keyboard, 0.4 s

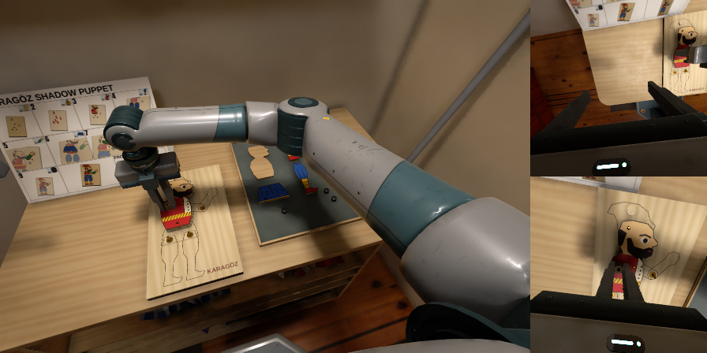R -266 555 382, 0 100 0, 96 0 28, 17. L -522 307 265, 0 100 0, 96 0 28, 128. Base. Head -16 49. Camera 602, 0 75 66, 100 0 0

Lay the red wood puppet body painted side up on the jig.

R> f10 x17
